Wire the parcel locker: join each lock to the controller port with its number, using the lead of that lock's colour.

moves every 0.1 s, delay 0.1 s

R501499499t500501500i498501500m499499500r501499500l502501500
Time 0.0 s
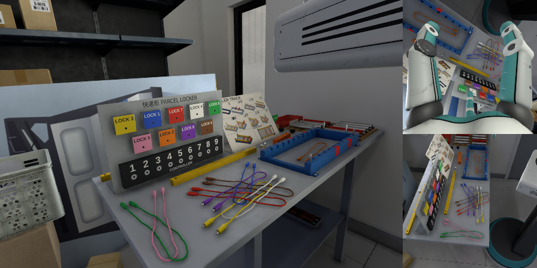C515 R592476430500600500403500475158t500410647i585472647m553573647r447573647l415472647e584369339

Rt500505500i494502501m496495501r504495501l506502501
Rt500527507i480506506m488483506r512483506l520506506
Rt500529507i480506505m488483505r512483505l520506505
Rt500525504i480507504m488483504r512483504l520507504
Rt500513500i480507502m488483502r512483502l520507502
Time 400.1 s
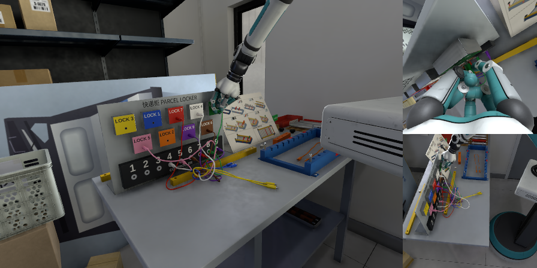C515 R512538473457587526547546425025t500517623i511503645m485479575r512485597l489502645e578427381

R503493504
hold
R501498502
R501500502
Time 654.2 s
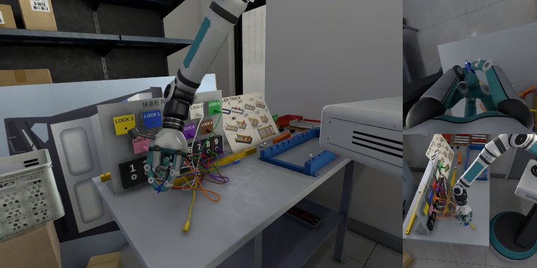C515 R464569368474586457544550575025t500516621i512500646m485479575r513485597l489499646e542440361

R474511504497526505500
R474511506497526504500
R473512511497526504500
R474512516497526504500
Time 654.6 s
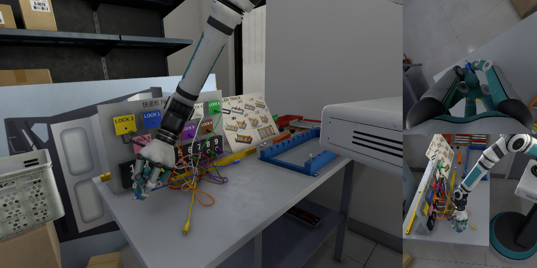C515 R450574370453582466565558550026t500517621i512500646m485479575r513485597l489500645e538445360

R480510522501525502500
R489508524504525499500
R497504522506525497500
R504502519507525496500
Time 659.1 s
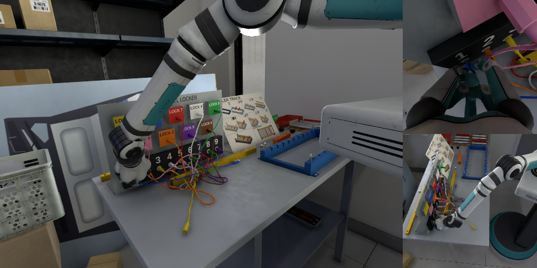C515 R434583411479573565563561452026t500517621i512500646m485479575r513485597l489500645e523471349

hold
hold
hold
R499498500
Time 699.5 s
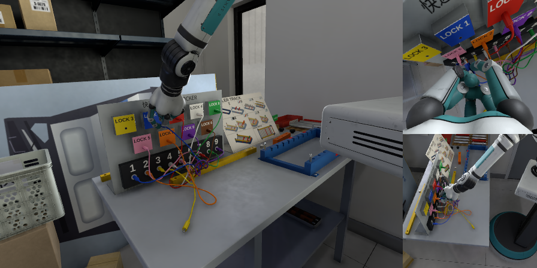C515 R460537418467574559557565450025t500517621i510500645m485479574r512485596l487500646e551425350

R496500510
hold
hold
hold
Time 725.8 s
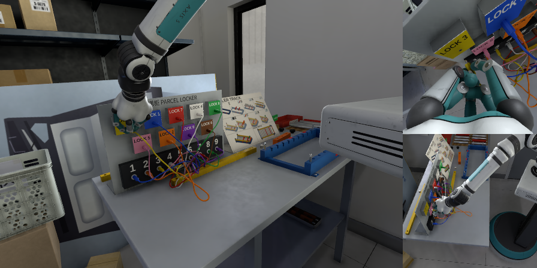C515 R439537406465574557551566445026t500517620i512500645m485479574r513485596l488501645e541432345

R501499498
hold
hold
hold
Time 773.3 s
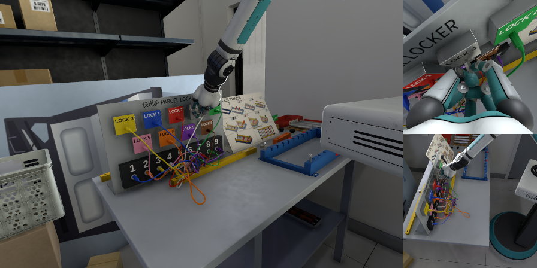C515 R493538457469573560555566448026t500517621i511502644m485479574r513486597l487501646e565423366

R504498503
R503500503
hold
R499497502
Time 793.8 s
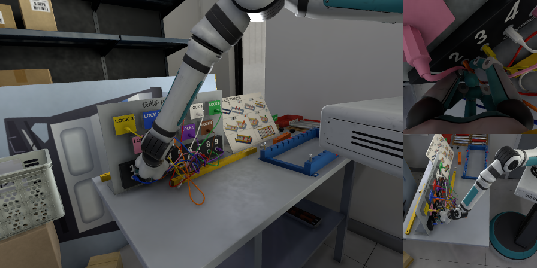C515 R444584419466566567542574447026t500517621i512495645m485479574r513485597l489498645e527463354

R504500495
hold
hold
Rt500511480
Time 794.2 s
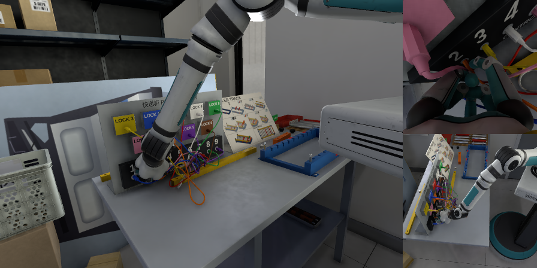C515 R444584419466566567542574447026t500517621i512494645m485479574r513485597l489497645e527463354

Rt500511483
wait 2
R504500496
hold
R504500495
hold
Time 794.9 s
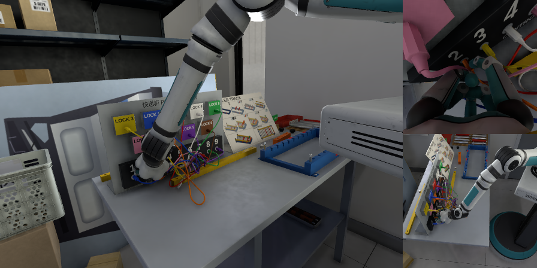C515 R444584419466566567542574447026t500517621i512494645m485479574r513486597l489497645e527463354

hold
hold
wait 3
R503499498
R501499500
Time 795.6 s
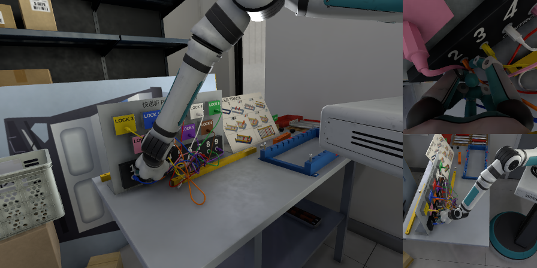C515 R444584419467566567542574447026t500517621i512494645m485479574r513486597l489496645e527463354

R499498501500505500500
R498498502500510500500
R497498503500508500500
R497498504
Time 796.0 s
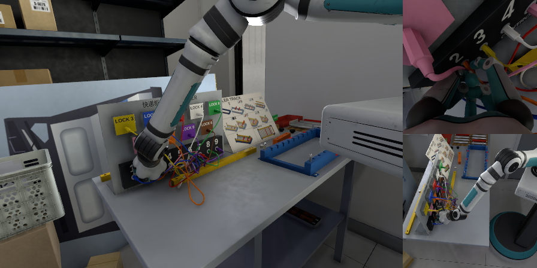C515 R443583419473566570537574444026t500517622i513497645m485479574r513486597l490501643e526465353

R497497505
R497497506
R496497507
R496497507t500511483
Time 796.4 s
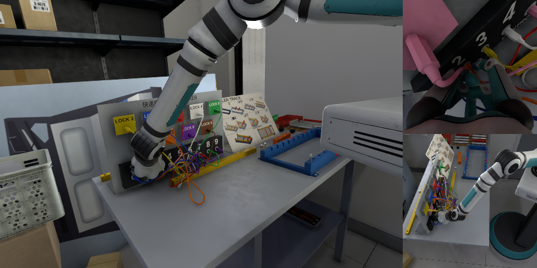C515 R443583420474567570536574443026t500517621i513501644m485479574r513486597l491505641e525467353

R496498508l514494493
R496499509i483497491l513493494
Rl513491495
R497499507t500511482i483498491l513493494
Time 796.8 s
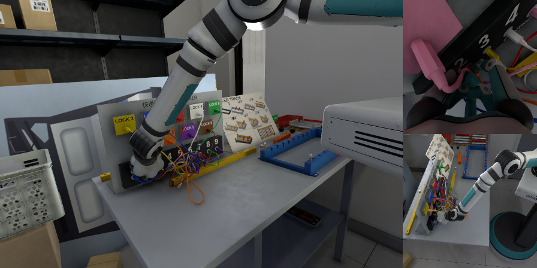C515 R442582421474567570536574443026t500517621i514503643m485479574r513486597l492508640e525468354

Rt500511480
hold
hold
hold
R500499504
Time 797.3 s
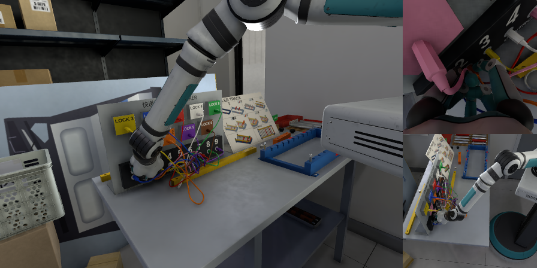C515 R442582421474567570536574443026t500517620i514504643m485479574r513486597l492509639e525468354

R502500501
R503501499
R504501498
hold
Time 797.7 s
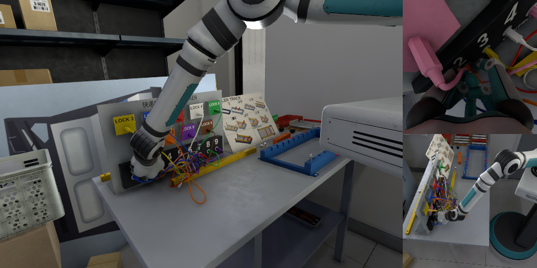C515 R442583421474566570536574443026t500517621i513500644m485479574r513485597l491506641e525467354

hold
hold
Rt500511483i508497500l492497500
Rt500511482
Rt500511481i508498499l492498500
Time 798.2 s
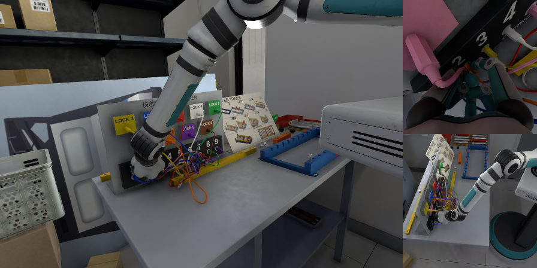C515 R443583420474566570536574443026t500517621i515498644m485479574r513486597l489504640e525467353

Rt500511480i505498500l490496503
R502499500i499499501l496495504
Rt500511483i494499501l502495503
Ri494500501l508496501
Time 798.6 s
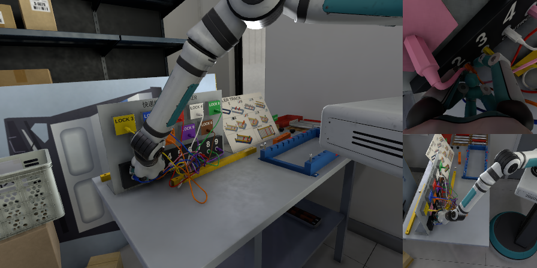C515 R443583421474566570536574443026t500517620i521496644m485479574r513485597l480499644e525467353

Ri497500502l511495500
Rl511495499
Rt500511481i500500501l507497500
Rt500511480l501497502
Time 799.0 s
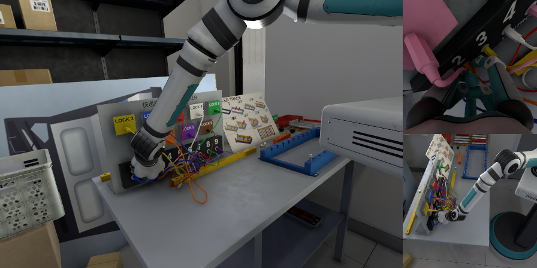C515 R443583420474566570536574443026t500517622i517496646m485479574r513486597l489496645e525467353

Rl495498503
R502499501t500511483l489499503
R504498497l489501501
R506497493l490502500
R506495490l494501500
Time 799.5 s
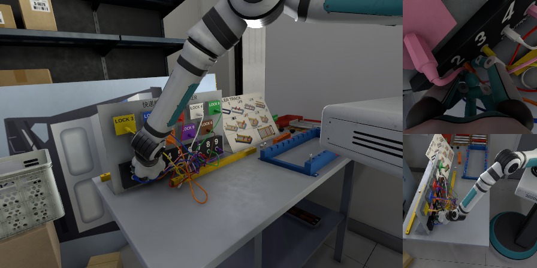C515 R443583420474566570536574443026t500517621i517496646m485479574r513486597l483496647e526466353

R507493488t500511481i499500500l502499500
R507492487500503500500t500511480l505498500
R506491488500505500500
R505491488t500511483l504499500
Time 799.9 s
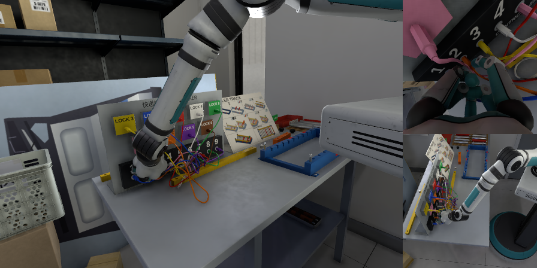C515 R446581415475566571535574443026t500517620i516496646m485479574r513486597l481496647e526462351

R503491488500501500500
R498490486
R494490482i500499500
R492489477t500511481
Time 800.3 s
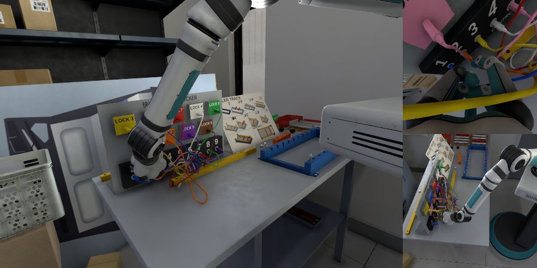C515 R447577410477566571534574442026t500517622i516496646m485479574r513486597l484495647e526458347

R492487473t500511480
R495486466
R499485461t500511483
R504483460
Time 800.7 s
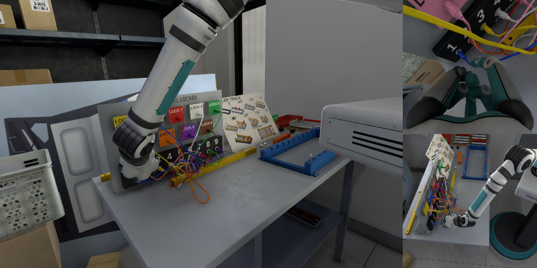C515 R444572396477566571534574442026t500517620i516495646m485479574r513486597l485495647e526453338

R510481460500499499500
R514479462
R517478464499500499500t500511481
R518475467t500511480
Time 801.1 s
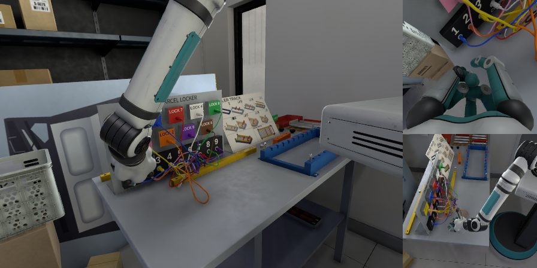C515 R447564380476566571535574442026t500517622i516495646m485479574r513486597l485495647e529445331

R519472470500501499500
R519470475t500511483
R519470478500501501500
R517472482
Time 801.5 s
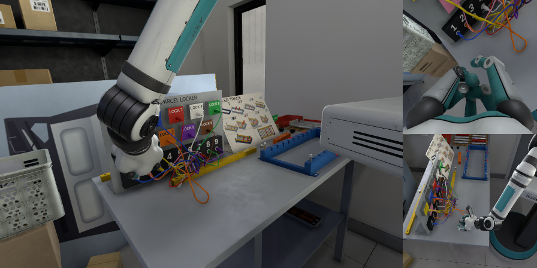C515 R456553367477567571535573442026t500517621i516495646m485479574r513486597l485495647e537434324

R514475486500501501500
R511479490t500511481
R510484493t500511480
R506490496
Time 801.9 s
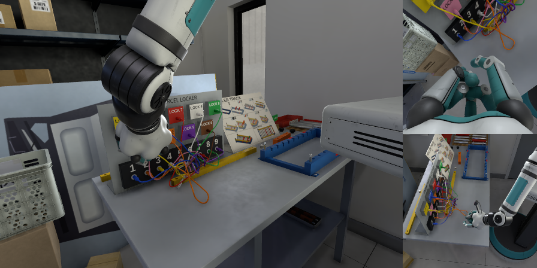C515 R462542361477567571533574441026t500517622i516495646m485479574r513486597l485495647e546425321

Rt500511483
hold
hold
hold
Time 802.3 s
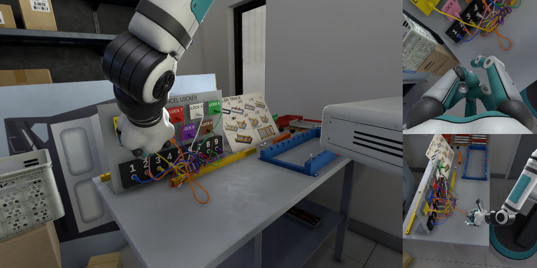C515 R463539360477567571533574441026t500517621i516495646m485479574r513486597l485495647e548423320

Rt500511481
Rt500511480
R501500501
Rt500511483
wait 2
R509499504498499498500
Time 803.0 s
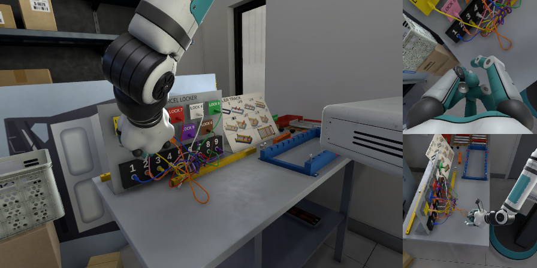C515 R463540360477567571533574441026t500517622i516495646m485479574r513486597l485495647e548423321

R518500509496498496500t500511481
R526501515493496495500t500511480
R530501518491495494500
R534501520489494494500t500511483
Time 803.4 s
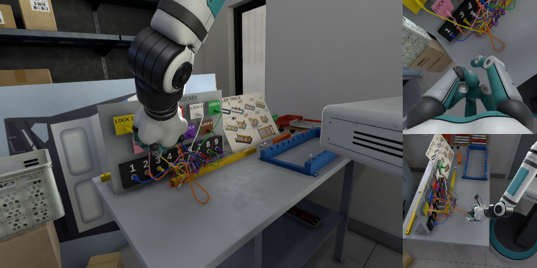C515 R471541365479573565541567438026t500517620i516495646m485479574r513486597l485495647e552419324

R535502521487492495500
R535503522487492497500
R534503521488492498500
R532504520489491500500t500511481
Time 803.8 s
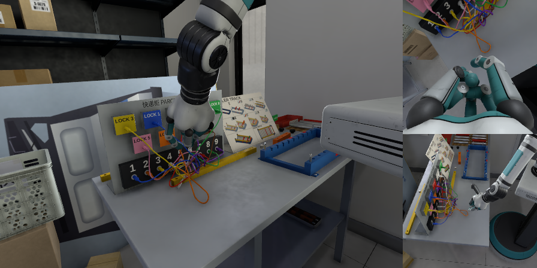C515 R488543375477586545554550432026t500517622i516495646m485479574r513486597l485495647e567411333

R530504520491492503500t500511480
R529505520492492504500
R528506520494492505500t500511483
R528506520496493506500
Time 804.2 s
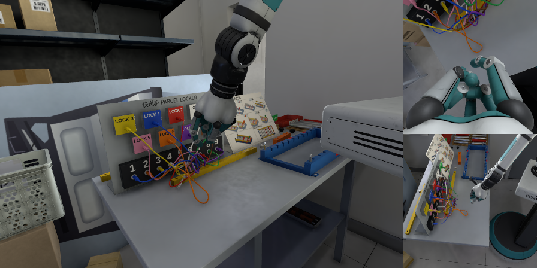C515 R498545383469590532559544433026t500517620i516495646m485479574r513486597l485495647e574408338

R527507519497494507500
R525507519498495507500
R523508519500496507500t500511481
R523508520503497507500t500511480
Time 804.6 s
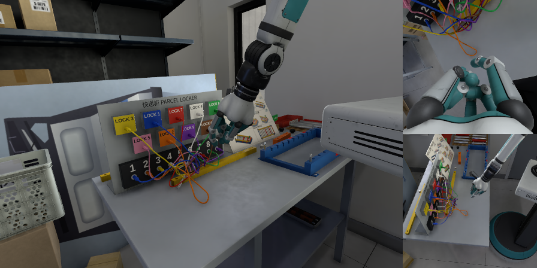C515 R509548392457587524561547436026t500517622i516495646m485479574r513486597l485495647e579407344

R525510523505497508500
R527512525506497508500t500511483
R526514528509497508500
R524517531511498506500
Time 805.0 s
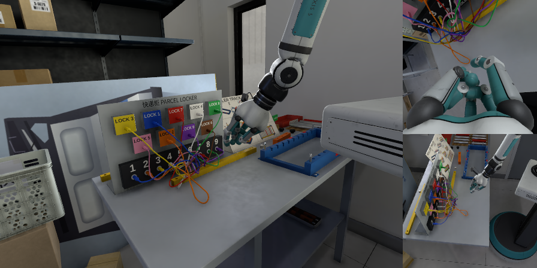C515 R519553403446579528557559443026t500517621i516495646m485479574r513486597l485495647e580410353

R520521535513499505500
R511523536514498504500t500511481
R499524534514497503500t500511480
R485524532512496502500
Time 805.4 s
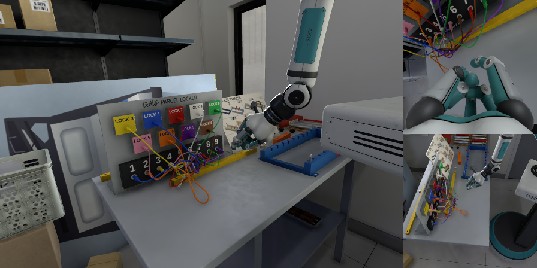C515 R524563420439568540553573457026t500517621i516495646m485479574r513486597l485495647e577420371

R474524531507497501500t500511483
R466521530503499501500
R463515528
R465509523
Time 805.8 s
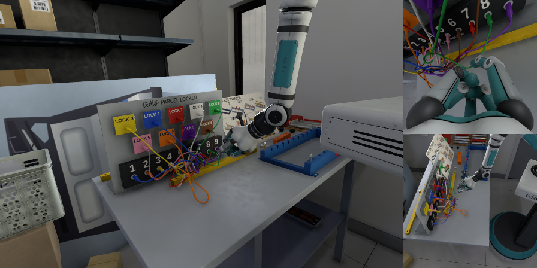C515 R511573433436563544553578466026t500517622i516495646m485479574r513486597l485495647e568434383

R470505519t500511481
R476503515t500511480
R482502510
R489500506t500511483
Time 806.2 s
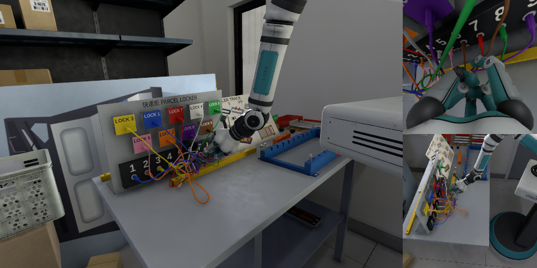C515 R498576441436563544553578466026t500517620i516495646m485479574r513486597l485495647e562441384

R496499503
R500499500
hold
Rt500511481
Rt500511480
hold
Rt500511483
R501498498
hold
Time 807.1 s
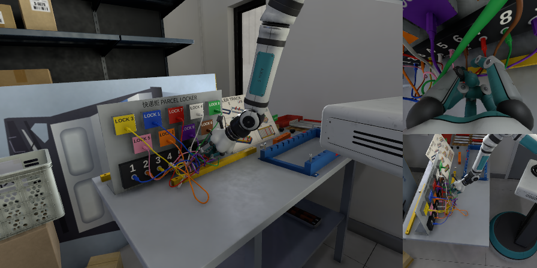C515 R496576442436563544553578466026t500517621i516495646m485479574r513486597l485495647e560443384

hold
Rt500511481
Rt500511480
R500499501
R498500502t500511483
R496500502
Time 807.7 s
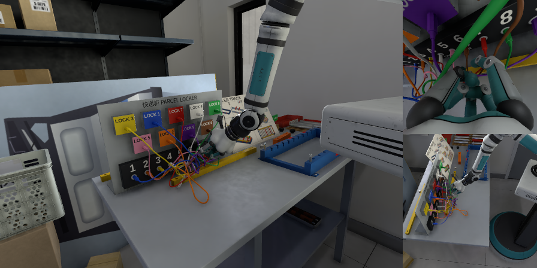C515 R495576443436563544553578466026t500517620i516495646m485479574r513486597l485495647e560443384

R496499502
R496499502
R496500502t500511481
R496500502t500511480
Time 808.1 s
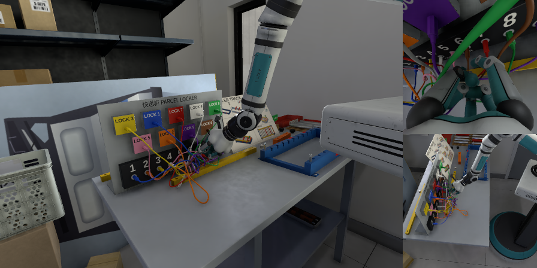C515 R493577444436563544553578466026t500517622i516495646m485479574r513486597l485495647e559444384

R496500502
R497500502t500511483
R497501502
R497501502
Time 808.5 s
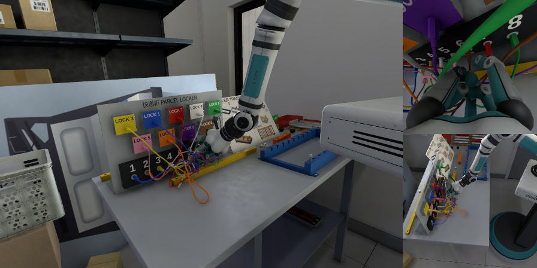C515 R491577445436563544553578466026t500517621i516495646m485479574r513486597l485495647e558445384

R497501502
R497501502t500511481
R497502501t500511480
R497502501
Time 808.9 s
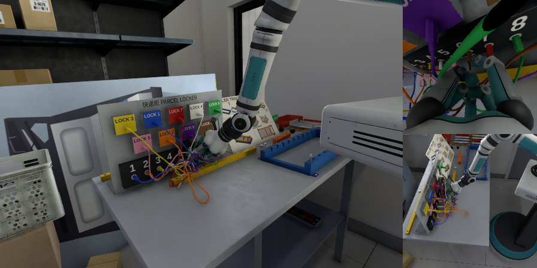C515 R489578446436563544553578466026t500517622i516495646m485479574r513486597l485495647e557446385

R497502502t500511483
R497502502
R497502502
R497502502
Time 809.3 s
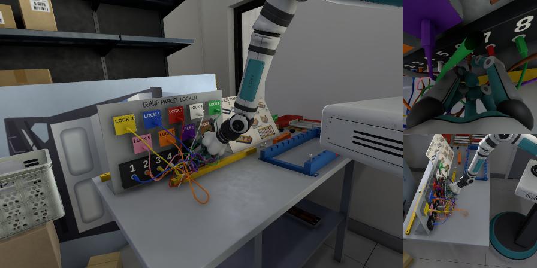C515 R488580447436563544553578466026t500517621i516495646m485479574r513486597l485495646e556448385

R497503502t500511481
R498503502t500511480
R498503503
R498502503t500511483
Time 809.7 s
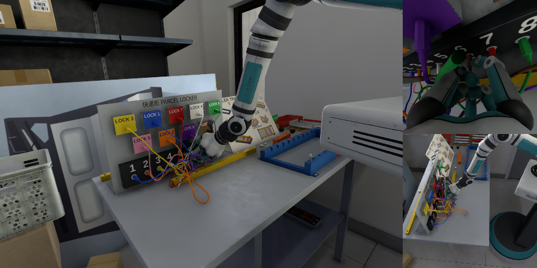C515 R486582448436563544553578466026t500517620i516495646m485479574r513486597l485495646e555451386

R498502503
R498503502
R498503502
R499502501t500511481
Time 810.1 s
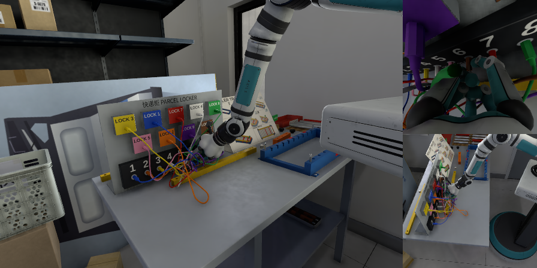C515 R485583449436563544553578466026t500517622i516495646m485479574r513486597l485495646e555452387

Rt500511480
hold
Rt500511483
hold
R500499500
R500499501
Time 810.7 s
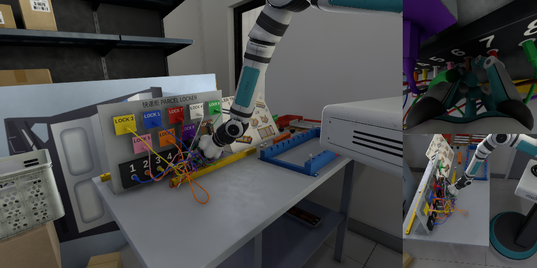C515 R484584450436563544553578466026t500517622i516495646m485479574r513486597l485495647e554453387

Rt500511481
Rt500511480
hold
Rt500511483
Ri493502500l505502500
Ri485505492l515505491
Ri484505491l517506490
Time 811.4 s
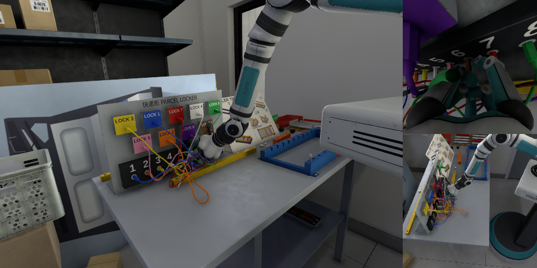C515 R484584450436563544553578466026t500517621i515495647m485479574r513486597l485495647e554453387

Rt500511481i483505489l517505489
Rt500511480i484504490l517504489
hold
Rt500511483
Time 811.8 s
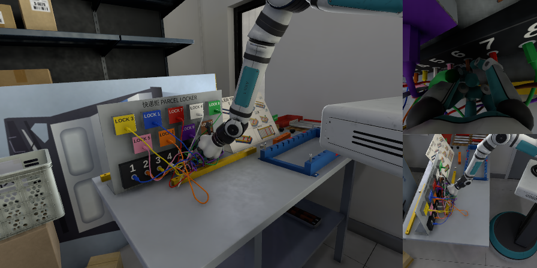C515 R484584450436563544553578466026t500517620i513498646m485479574r513486597l488497646e554453387

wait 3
R500498500
R499498502
R498498503
R497498503
